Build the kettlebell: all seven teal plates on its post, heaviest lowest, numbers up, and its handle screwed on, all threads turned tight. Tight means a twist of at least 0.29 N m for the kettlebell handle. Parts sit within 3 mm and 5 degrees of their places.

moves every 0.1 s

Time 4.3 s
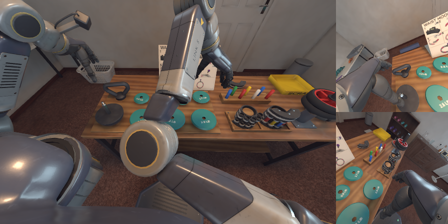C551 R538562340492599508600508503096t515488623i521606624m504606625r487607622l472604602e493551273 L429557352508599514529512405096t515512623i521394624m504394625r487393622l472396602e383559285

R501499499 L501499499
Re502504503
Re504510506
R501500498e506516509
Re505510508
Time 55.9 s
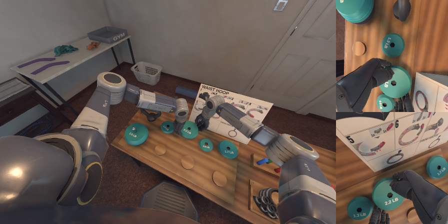C552 R540654351430571499571570510018t523578601i522610623m505611624r487612620l472604602e597589281 L528654349566571524569430516018t523423601i522390623m504389625r487388620l472396602e447565332

R477467497 L486467498e478486499
R473460496500499501500 L482459497500499499500i500505502e475479498
R470455496e495491509 L480455496500498498500r500506502e473474496
R468455496500498501500e489484516 L478455496e471474493
R464460496r500494502 L473460496500498499500e467477490
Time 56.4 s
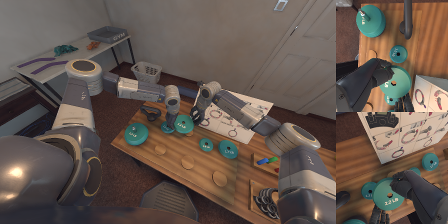C552 R528633350430571498571570511018t523578601i522610623m504611624r487612620l472604602e595582287 L515633348566571525569430517017t523423601i522391623m504390625r487389620l472396602e433553330

R459467495499498502500m501495501 L469467496
R454478494499498502500 L463479495500498498500m500503501r500506502
R449486494500498502500 L458487495501498498500m501503500
R445492494500497502500m500496501 L455492494501498498500
R444495493i500495502r499493502 L453495493500497498500r500507502
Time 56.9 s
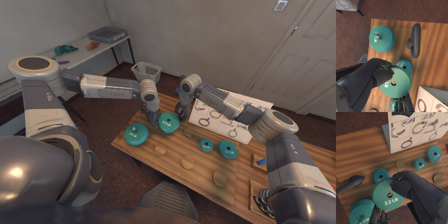C552 R506626349430571495570570513018t523578601i522610623m505611624r487612620l472604602e582576297 L494626346565571527568430520017t523423601i522391623m504390624r487389620l472396602e411545319

R443496493500498501500 L453497493
R444497492500497501500 L453498493500498499500m500503501
R444496492500497502500 L453498493500497499500
R444497492500498502500r500494502 L454497493500497499500
R445498492500498502500 L454499493500498499500
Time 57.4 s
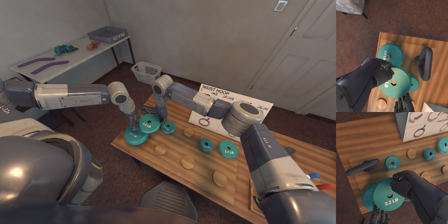C552 R478626346431571491570570516017t523578601i522609623m505611625r487611620l472604602e560573303 L466626343564571530567430524017t523423601i523391623m504390624r487389620l472396602e391542298

R446500492499497502500 L455501493500498499500
R450502493r500493502 L460504494501497499500
R457504493500498502500 L466506496
R469503494m500497500 L477505497500499499500
R479502495 L489503497500499499500r499507502
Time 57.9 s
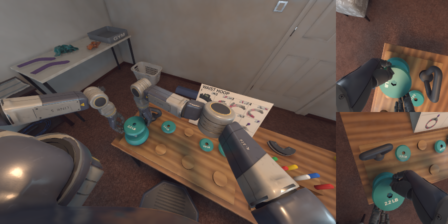C552 R456630344431571488569570518017t523578601i522609623m505610624r487610620l472604602e539572302 L444630340563571532566430526017t523423601i523391623m504390624r487389620l472396602e383542280

R488500496 L497501498m500502500
R493498496 L501499499
Li500505502r500507502
R495496495 L504498500
Rr500493503
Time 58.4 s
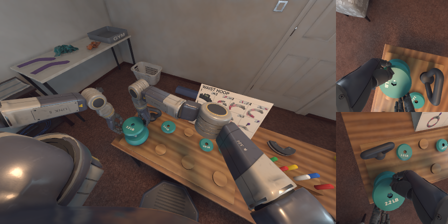C552 R454631344431571488569570518017t523578601i522609623m505610624r487611620l472604602e535572301 L442630340563571532566430526017t523423601i523391623m504390624r486390620l472396602e382543278

hold
R496496496 L505498499
R496498496r500492502 L505500499
R496502496 L505503499
R496506496m501497501 L504507500
R496508496 L505509500
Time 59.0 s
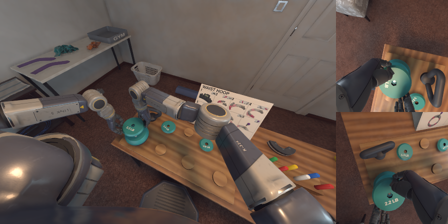C552 R454633344431571488569570518017t523578601i522609623m505610624r487610621l472604602e535573301 L442633340563571532566430526017t523423601i523391623m504390624r486390620l472396602e382544279

R496508496i500495502 L505510500i499505502
R496509497 L505511499
R496511497m500498500 L505512499r501507503
R497512496 L504513499
R498512497 L502513499
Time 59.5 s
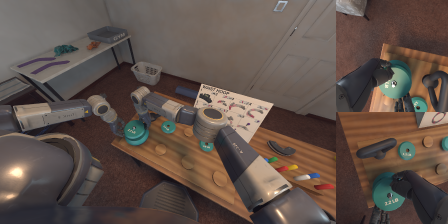C552 R454641344431571488569570518017t523578601i522609623m506610624r487609621l472604602e534576300 L442641340563571532566430526017t523423601i523391623m504390624r487390621l472396602e382549281

R500510498r501493502 L501511498r500507502
R503506498 L499508498
R505502499 L497503497
R506500500i499496501m500501500 L495501496m501499500r501505501
R507501501m499503500r501498501 L494502496m500497500r501502501
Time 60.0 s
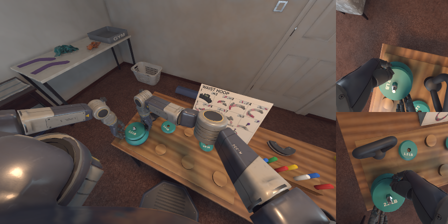C551 R455645345430570488568571518014t523578601i522606624m506606625r487605622l472604602e535579299 L440645340563570532565429526013t523423601i522395624m504394625r486395622l472396602e381552280

R508500502i499501500 L493501496i499499500m500495499r501500500
R508500501m499499501r500502499 L493500497m499500501r501497499
R508499501 L493499497m500503501
R507498501 L495498497m500503501r500498499
hold
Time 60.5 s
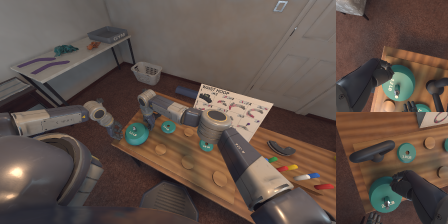C551 R459645346430570488568571518014t523578601i521606624m504607625r488606622l472604602e538579300 L436645339563570532565429526013t523423601i521396625m504393626r488393622l472396602e381551277

hold
hold
R504488498e503499502 L504488498
R509476497e511495505 L509476498
R515467496500500500500e518489507 L514466497
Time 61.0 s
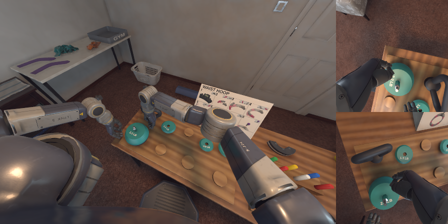C551 R461640346430570488568571518014t523578601i521606624m504607626r488606622l472604602e542578301 L438640338563570533565429526013t523423601i521396625m504394625r488393622l472396602e381548276

R519462496e521487507 L520461496
R526465495 L527465495
R533473494 L534473494
R540483493499500500500 L542484494500501499500
R546492492 L548492493
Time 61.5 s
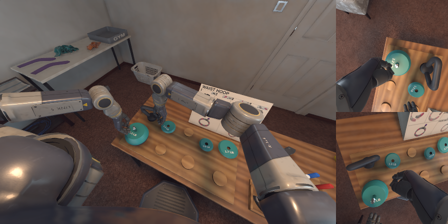C551 R479624343430570488568571518014t523578601i521606624m504607626r488606622l472604602e560573303 L456624336564570532565429526013t523423601i521396625m504394625r488393622l472396602e385538283

R550498491 L552497492e516513542
R551500490 L553500492500500500500e520523546
R550502490 L553503491e528519549
R550505491 L552505492e536513549
R550509491 L551508492
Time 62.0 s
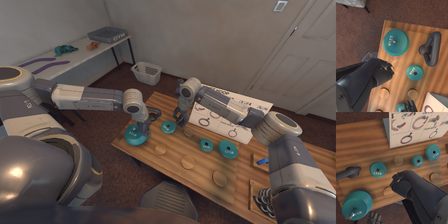C551 R507626339430570488568571518014t523578601i521606624m504607626r488606622l472604602e585577296 L485626332564570532565429526013t523423601i521396625m504394625r488393622l472396602e399546309

R549512491e535511477 L551512491
R549514491e532512475 L551513491
R549514491e530511473 L550514492
R549514491 L550515492499500500500
R548515491 L550515491
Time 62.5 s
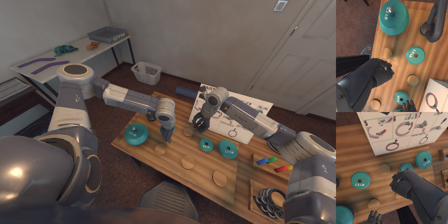C551 R531633335430570488568571518014t523578601i521606624m504607626r488606622l472604602e603583280 L510633328563571531565429527013t523423601i521396625m504394625r488393622l472396602e427555328

R548515492499500499500 L550514491
R548515492 L549514492
R548515492 L549515492
R548515491e515507470 L549515491
R548515491 L549514492
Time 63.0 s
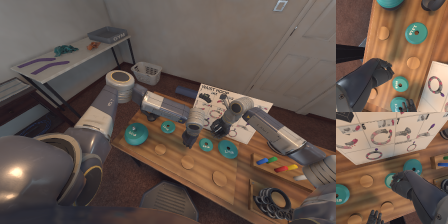C551 R558641330430570487568571517014t523578601i521606624m504607626r488606622l472604602e614586263 L538642324563571531566430527013t523423601i521396625m504394625r488393622l472396602e456564332

R548515492 L549514492
R547514492 L549514492
R547514492 L549514492500500499500
R547515492 L548514492
R546514492 L547514492
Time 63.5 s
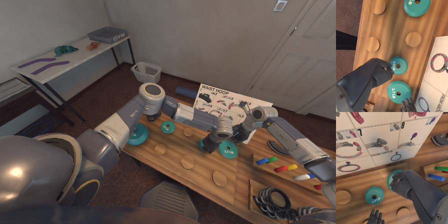C551 R588651326430570487568571517014t523578601i521606624m504607626r488606622l472604602e619587251 L569651320563571531565429527013t523423601i521396625m504394625r488393622l472396602e483571325

R542513492e502502490 L543513493
R537511493e500504493 L538511494
R526507495 L527507497
R515504497 L515504498
R507502498 L506501499
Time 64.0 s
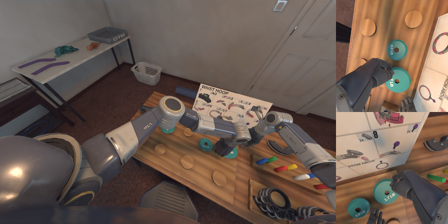C551 R603656323430570487568571517014t523578601i521606624m504607626r488606622l472604602e619588247 L585656318563571531565429527013t523423601i521396625m504394625r488393622l472396602e500576312

R502500499 L502500499
hold
hold
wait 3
R497499500 L497499500
hold
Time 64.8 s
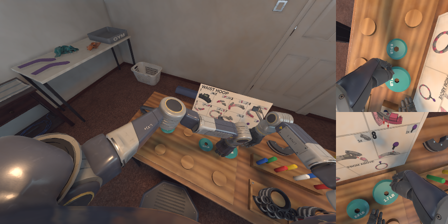C551 R604656323430571487569571517014t523578601i521606624m504607626r488606622l472604602e619588247 L585656317564571531565429527013t523423601i521396625m504394625r488393622l472396602e501576312

hold
L498499499
hold
hold
R498505499 L499505500
R497512498501500501500 L500512500501501500500
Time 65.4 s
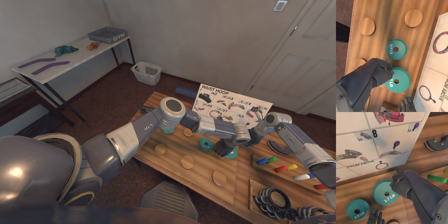C551 R603658323430570487568571517014t523578601i521606624m504607626r488606622l472604602e619588247 L585658318564571531565429527013t523423601i521396625m504394625r488393622l472396602e501577312

R497516498 L501517499502501500500
R497517498501501500500 L501518500502500500500
R496514499 L501514500
R495509498501500500500 L501509500
R494504498 L503504501
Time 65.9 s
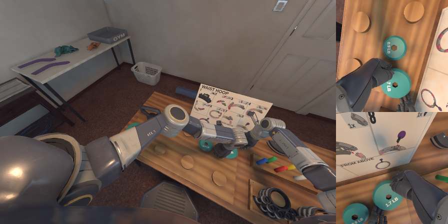C551 R602666323430570489568571518013t523578601i521606624m504606626r488606622l472604602e617592246 L586666318564570532566429525012t523423601i521396625m504395625r488393622l472396602e503581307

R492501497 L505501502
R491500497 L507500502
R491499497 L508499502
R492496497 L506495501
R493491497m499498501r500498501 L505491501501500499500i500501501m500501501
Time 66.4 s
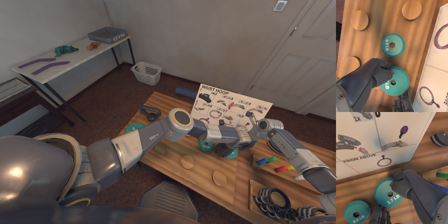C551 R599665322430571489569570518017t523578601i521609623m505610625r487610620l472604602e617592245 L589665319563571532567430525016t523423601i521392624m504391625r487391621l472396602e507581303

R494484498i500498501m499496501r500497501 L504484500i500501501r500501500
R494479498501500501500 L502477499m500503500r500503501
R494480498m500496500 L501477500502500499500
R494484498 L501482500
R495490499 L502488500
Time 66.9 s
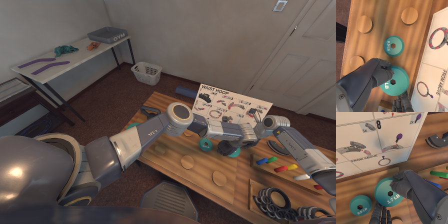C551 R599657321430571490569570519017t523578601i522610623m504610624r487610620l472604602e620589243 L589657319562571533567430524017t523423601i522391623m504390624r487389620l472396602e506577306

Rm500496501 Li500504502
hold
Rr500495502
hold
R489491499i500496502 L495489501r499504502
R480482501500500501500 L487480502500500498500i500505502
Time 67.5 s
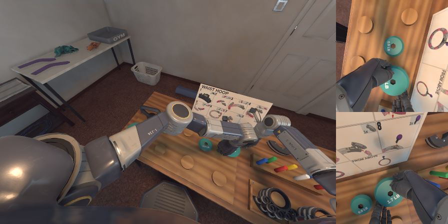C551 R597655321430571490568570519017t523578601i522610623m504610624r487611621l472604602e619589243 L588656319562571533567430524017t523423601i522391623m505390624r487389620l472396602e505576307

R471473503500501501500 L478471505500501498500r499505502
R464466504500502501500e501495508 L470465506r500505501
R460462504500502501500r500494502 L466460506501502499500i500505502
R458460504500502501500 L465458506501502499500
R457461504500502501500 L463459507500502499500
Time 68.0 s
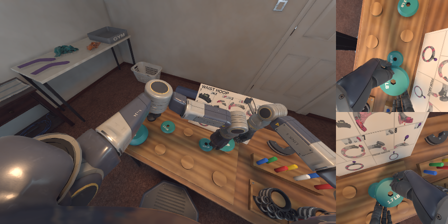C551 R581638324430571493569570517017t523578601i522610623m504610624r487610621l472604602e621584247 L572638322564571531568430522017t523423601i522391623m504391624r487390621l472396602e488565323

R455464504500502502500 L461463507500502499500
R451472505500502502500 L458471507500502499500
R448480505500502501500m500497501 L455480507500502499500i500505502m499503501
R445488505500502501500e485501533 L451487508500503499500
R442494506499503501500 L448493509500503498500
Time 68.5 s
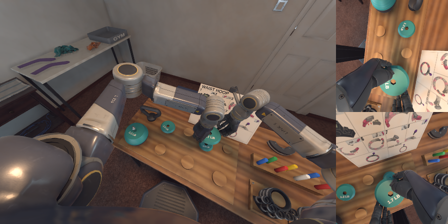C551 R557626327430571496570570514017t523578601i522610623m504610625r487610621l472604602e617580261 L548626326565571528569430519017t523423601i522391623m504391625r487390621l472396602e463556332

R441497506500503502500m500497500 L447497509500503499500
R440497506500503502500 L447497508500503499500
R441498505500503501500 L447497508500502499500m500502501
R441498506500503501500 L448497508500502499500r500504502
R441497506500503501500e463502535 L448498508500503499500
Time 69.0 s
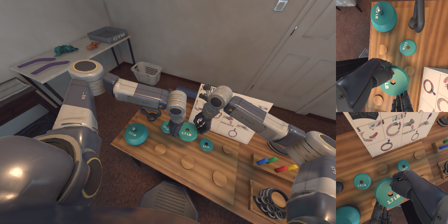C552 R527626332430571500571570510017t523578601i522610623m504610624r486610621l472604602e604579281 L518626330566571524569430515017t523423601i523391623m504390625r487390621l472396602e432553330

R441497506501503502500 L447498508501503499500r500505502
R441498505501503502500 L448498507501503499500m500502500
R442497505500503501500 L448498507500503499500
R442497505500503501500 L448498507500503499500
R442497506500503502500 L448498507500503499500
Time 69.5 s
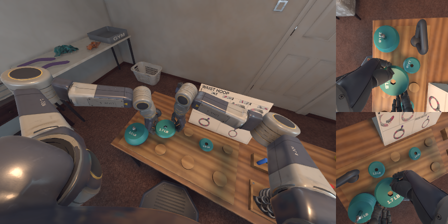C552 R501626336430571503571570506017t523578601i522610623m504610624r486610621l472604602e582578296 L491626335568570521570429511017t523423601i523391623m504391625r487390621l472396602e402550313

R442497506500503502500 L449497507500503499500e461498456
R443497505501503501500 L449497507500503500500e467499456
R443498505501503501500 L450499507501503500500
R444500505500503502500m500498501 L450501507501503499500
R448502505500503502500r500494502 L454504506500503499500m501502500
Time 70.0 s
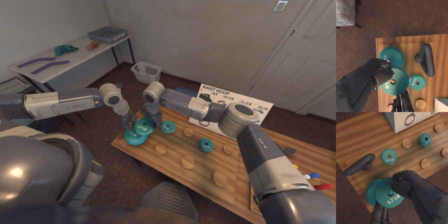C552 R469627340430571507571570502017t523578601i522610623m504610624r486610621l472604602e554574303 L459626340569570517570429507016t523423601i523392623m504391625r487391621l472396602e385549288

R454504503501503502500 L461506505r500505501
R466504502 L473506503500502500500
R478503501 L484505501
R488500500500501501500r501495501 L494502500
R493498498 L500500499
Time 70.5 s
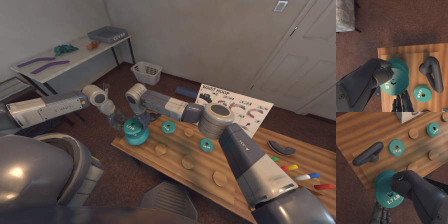C552 R454630343430571509571570500017t523578601i522610623m504610625r486609621l472604602e538573301 L444630342569570515571429505016t523423601i523392623m505391624r487391621l472396602e382550279

R495497498m500498500 L502499498r501504502
hold
hold
Lm500501501r500505501
Lm500501501
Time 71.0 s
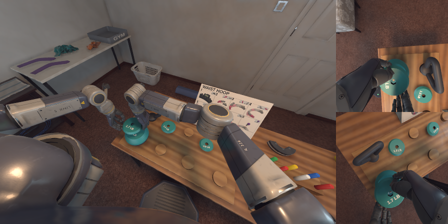C552 R453631343430571510571570500017t523578601i522610623m504610624r487609621l472604602e537573301 L444630343569571515571430505016t523423601i523392623m505391625r487391621l472396602e381550279

R498497497501500502500r501495502 L505499497501500499500m500501500
R498498496502500502500 L505500496502500499500
R498500495503499501500 L505501495502500499500
R499502495503499501500 L505503494503499499500
R498505496 L505506495
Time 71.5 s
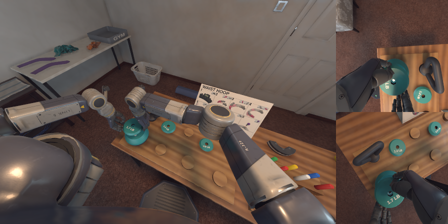C552 R453633342430570512571570503017t523578601i522610623m504610624r487609621l472604602e539574301 L444632341569570518570429503016t523423601i523392623m505391624r487392621l472396602e381551277

R498507497501500501500 L505508497
R498508498 L505510498r501504501
R498509498 L505510498
R498509498i499496502m500499500 L504510498
R498509498 L503510498
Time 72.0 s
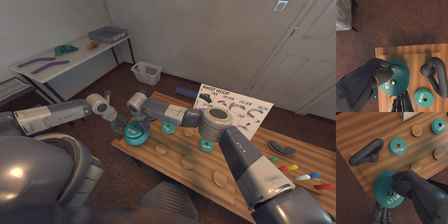C552 R454638342430570512571570503017t523578601i522610623m504610624r487609621l472604602e539577301 L444638341569570518570429503016t523423601i523392623m505391624r488392621l472396602e381555278

R500507499499500501500 L501509498499500500500
R502505499497500501500r501495501 L499507499497500500500m499502501
R503503500496500501500i499499501m500497501r501496501 L498504500496500499500i499503501
R505501500496500501500 L496502500496500499500i499503501
R506501500497500501500 L496501499497500500500i499501501m499499500
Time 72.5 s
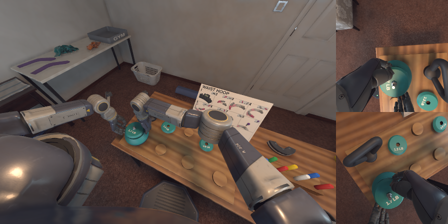C551 R455642342429570508570571499014t523578601i521607624m505606625r488605622l472604602e539579300 L442642342570570514570429506011t523423601i522396625m504396626r488395622l472396602e381557280

R507502500498500500500i500499500 L495501499m500496499r500498500
R508501500r500502499 L493501498i499498500m500497500
R509499499m500502500e505505500 L491500498
R508498499 L493499499
R506498499 L495498499500500500500
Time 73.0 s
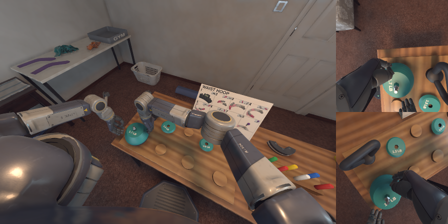C551 R459642343429570507570571499014t523578601i521606624m504607625r488607622l472604602e542581300 L439643342570570514570429507013t523423601i521395625m504393626r488393622l472396602e381557278

R504499499
hold
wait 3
R501499499
R502499498 L502499498
R503499498 L503499498
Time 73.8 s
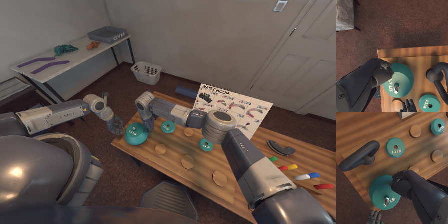C551 R460642343429570507570571499014t523578601i521606624m504607625r488607622l472604602e543581301 L438643342570570514570429507013t523423601i521396625m504393626r488393622l472396602e381557278

hold
R501499499
hold
R501497499 L501497499
R504488500 L504487500
R508477501500501500500 L509477502500501500500
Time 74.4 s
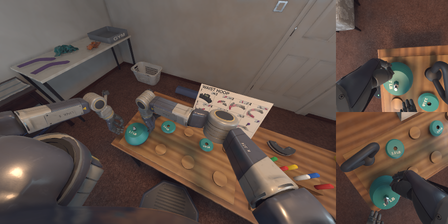C551 R461640343429570507570571499014t523578601i521606624m504607625r488607622l472604602e545580301 L439640342570570514570429507013t523423601i521396625m504393626r488393622l472396602e381555278

R513469503 L515469504
R518466505500502500500 L520466506500502500500
R525470507500503500500 L527470509500503500500
R530479509500503500500 L534479512499503500500
R535492511500503500500 L539492515499504500500
